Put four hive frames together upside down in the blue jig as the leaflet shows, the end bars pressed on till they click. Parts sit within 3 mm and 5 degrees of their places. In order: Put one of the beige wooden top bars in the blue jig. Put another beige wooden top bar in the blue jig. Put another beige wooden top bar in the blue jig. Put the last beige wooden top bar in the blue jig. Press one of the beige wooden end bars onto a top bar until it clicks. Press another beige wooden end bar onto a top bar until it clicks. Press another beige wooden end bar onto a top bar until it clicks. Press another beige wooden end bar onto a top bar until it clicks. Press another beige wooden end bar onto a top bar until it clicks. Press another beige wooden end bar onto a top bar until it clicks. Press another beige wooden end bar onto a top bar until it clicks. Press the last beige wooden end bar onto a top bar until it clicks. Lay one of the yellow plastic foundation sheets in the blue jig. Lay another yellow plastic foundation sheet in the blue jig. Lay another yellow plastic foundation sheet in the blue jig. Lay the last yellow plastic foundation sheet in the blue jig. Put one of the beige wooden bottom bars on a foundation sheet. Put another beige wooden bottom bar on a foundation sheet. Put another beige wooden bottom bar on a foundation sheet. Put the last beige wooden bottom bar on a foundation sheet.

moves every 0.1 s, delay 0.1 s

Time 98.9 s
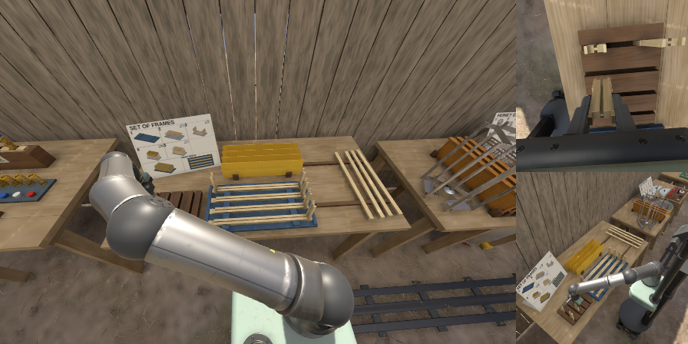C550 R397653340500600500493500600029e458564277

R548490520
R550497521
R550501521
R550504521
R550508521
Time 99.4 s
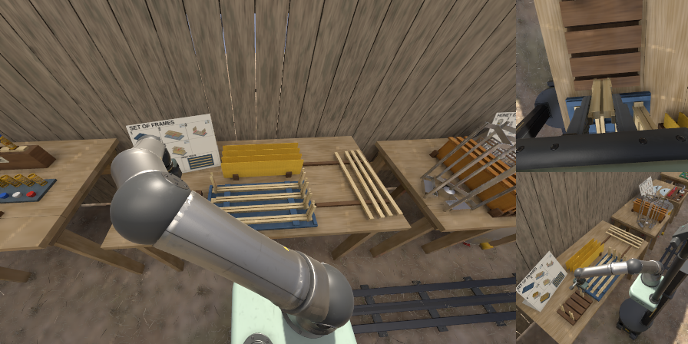C550 R421649350500600500493500600029e466555280

R547515520
R543521518
R532523513
R520521508e498506510
R509515503e496506505
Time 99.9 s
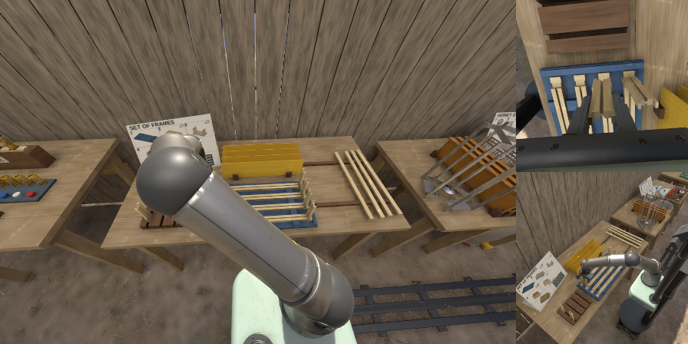C550 R445658360500600500493500600029e472551288

R503508501e498504502
hold
hold
hold
R500501500
R500503500
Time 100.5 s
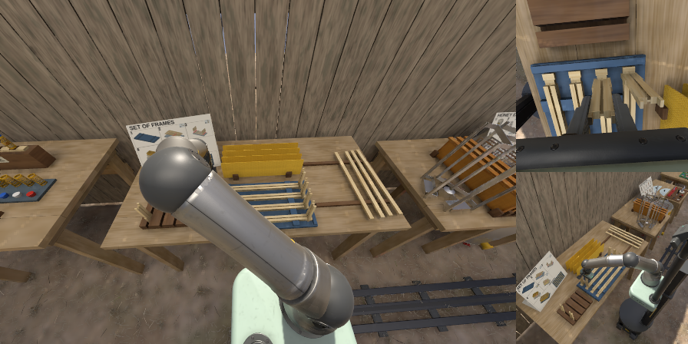C550 R447662361500600500493500600029e471553289

R500505500
R500506500
R500506500
R500506500
R500505500
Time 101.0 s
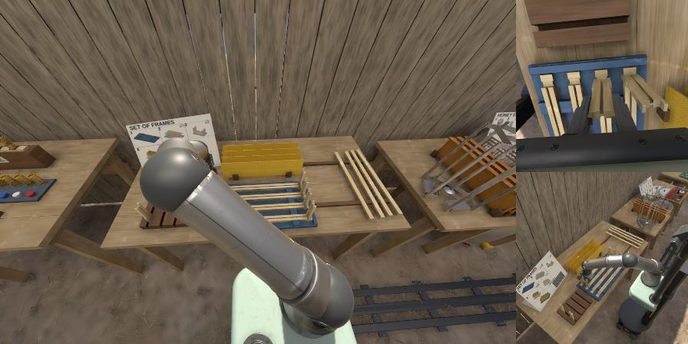C550 R447664361500600500493500600029e470554290

R500505500
R500506500
R500506500
R500505500
R500506500
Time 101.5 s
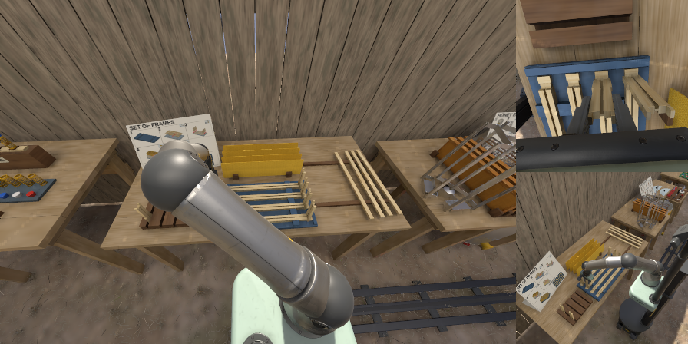C550 R447667361500600500493500600029e469556291

R500508500
hold
R500507500
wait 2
R500504500
R500501500500500500513
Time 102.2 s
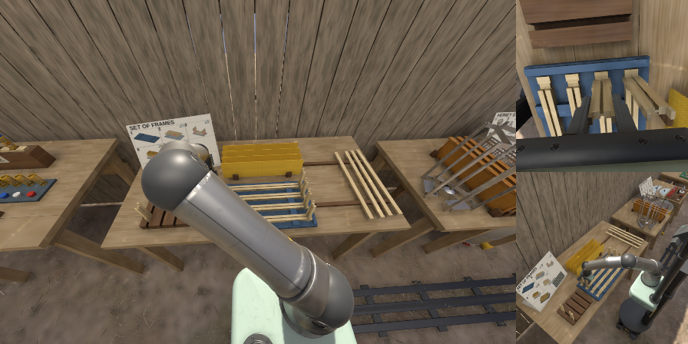C550 R447668361500600500493500600029e469556291

hold
hold
R500499500
R500499500
hold
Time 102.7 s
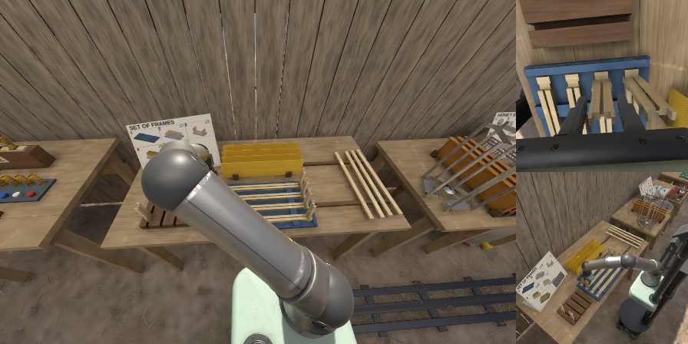C550 R447668361500600500493500600042e469556291

hold
R500494500
R500486500
R500473500
R498463499
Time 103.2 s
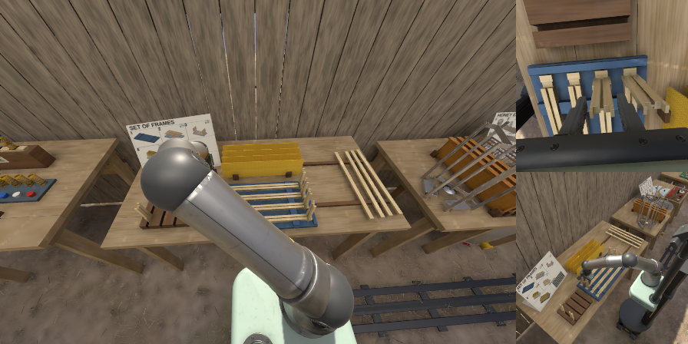C550 R447661361500600500493500600042e471553289

R488459495
R476462492
R463472488
R456483485e487508487
R452492483
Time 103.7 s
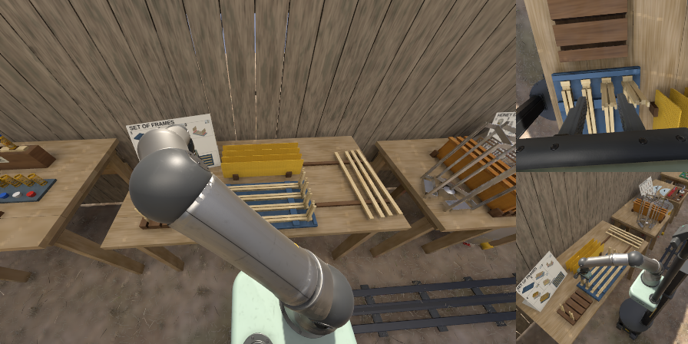C550 R432644355500600500493500600042e471550282

R450497483
R450499483
R451500483
R451501483
R450502483
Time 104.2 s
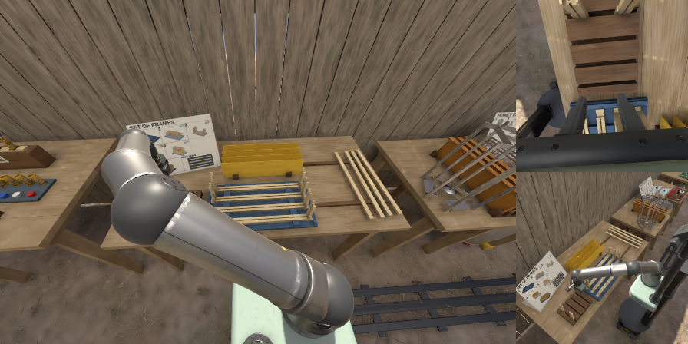C550 R405643346501600500493500600042e461560280

R450503483
R452506484
R455514485
R460521487
R474525491
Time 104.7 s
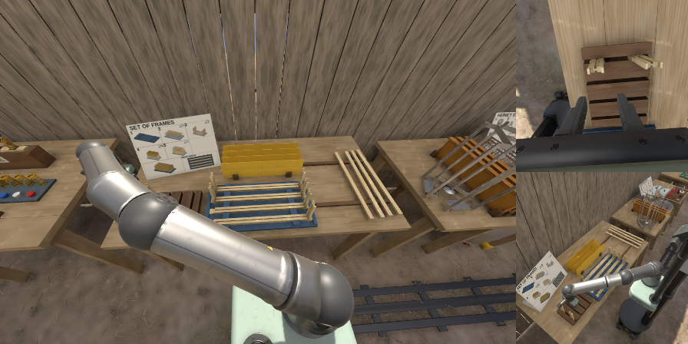C550 R380649337501600500493500600042e452580284

R487524496
R495516499
R499507500
R500502500
hold
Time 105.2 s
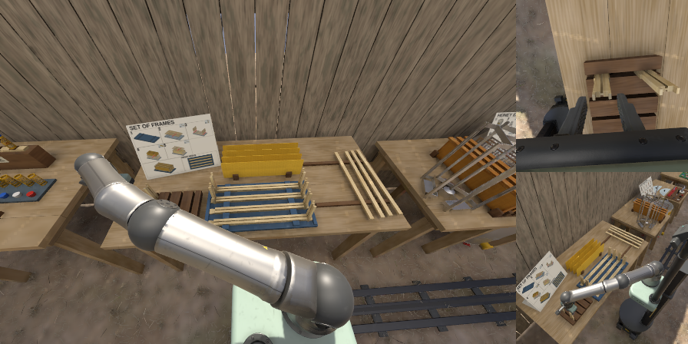C550 R376656336500600500493500600042e450586285

hold
hold
R500507500
R500515500
R500523500
R500527500e495513497
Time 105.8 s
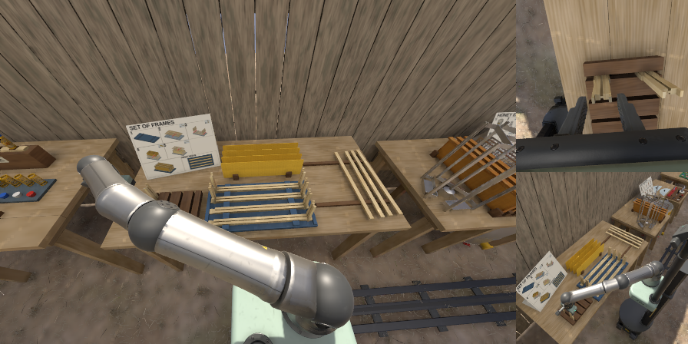C550 R376659336500600500493500600042e449587285

R500525500
R500518500
R500509500
hold
hold
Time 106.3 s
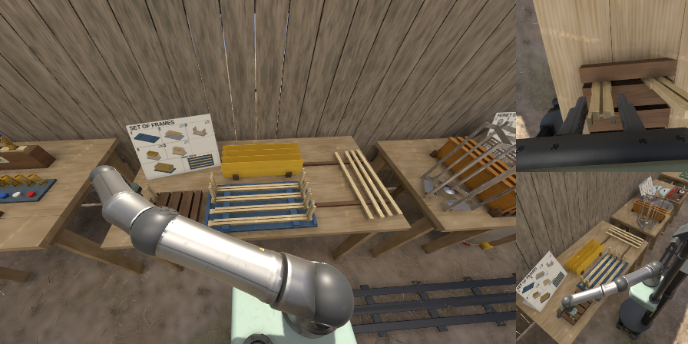C550 R376670336500600500493500600042e448592285

R500499500500500500460
hold
hold
hold
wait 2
R500493500
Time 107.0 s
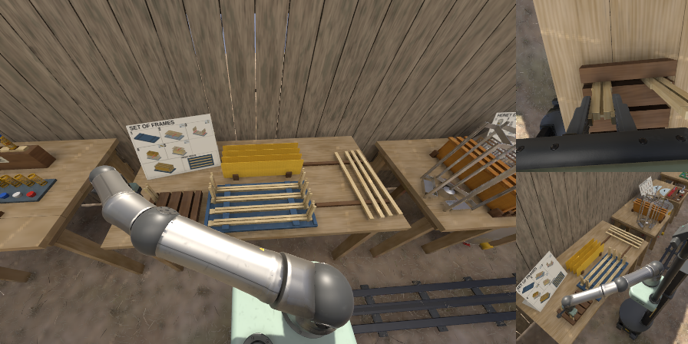C550 R376670336500600500493500600029e448592285

R500484500
R502470500
R506460501
R519457502
R534463504
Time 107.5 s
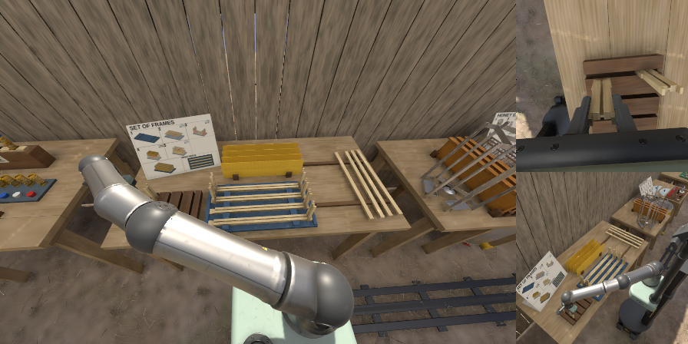C550 R378656336500600500493500600029e450585284

R545474506
R552485507
R555494508e521462486
R556498507e520468488
R556501507
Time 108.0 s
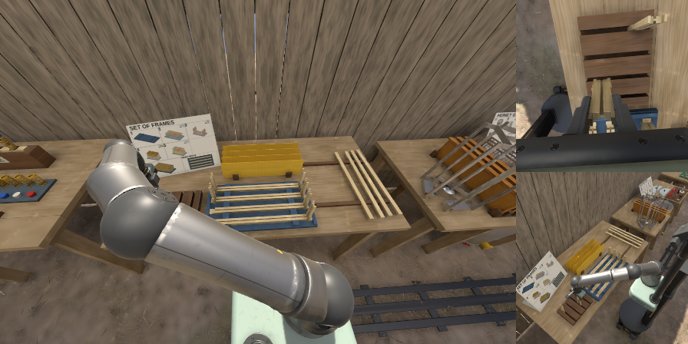C550 R408646340500600500493500600029e463557275

R556503507
R556506508
R554511508
R550519507
R545526506
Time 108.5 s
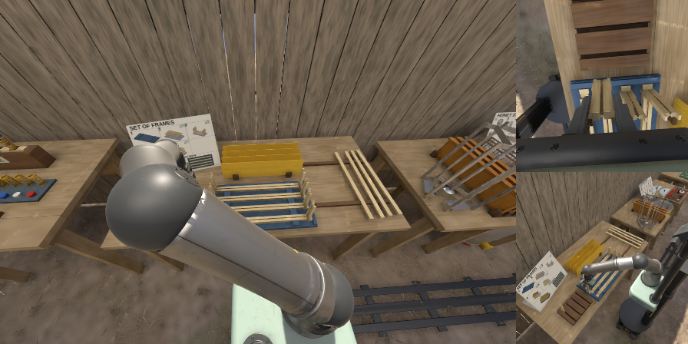C550 R435650344500600500493500600029e472547275

R533528504
R521525502
R509517501
R503508501
hold
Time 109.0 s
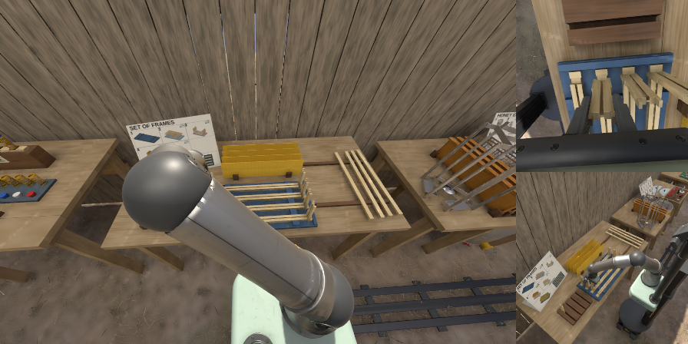C550 R448662346500600500493500600029e474547280

hold
R500500500
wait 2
R500502500
R500504500
R500506500
R500506500
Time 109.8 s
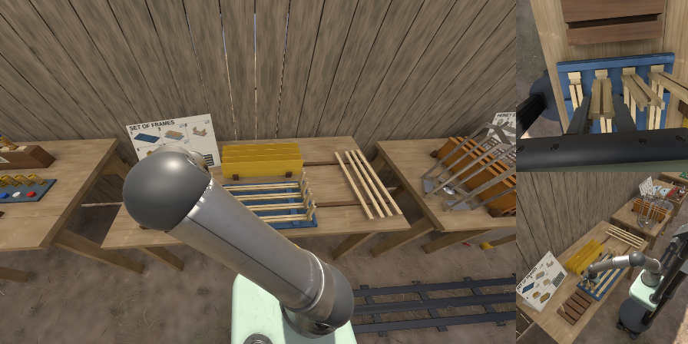C550 R448664346500600500493500600029e473547281

R500506500e495505499
R500505500e495505499
R500505500e497503501
R500505500e498502502
R500506500e498503502
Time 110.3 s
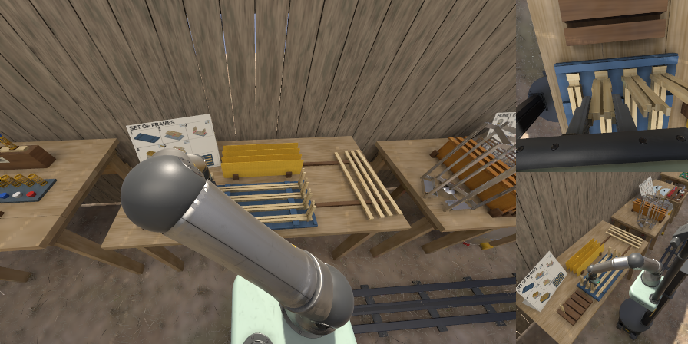C550 R448667346500600500493500600029e471549281

R500506500e498503502
R500506500e498503502
R500507500e498503502
R500508500
hold
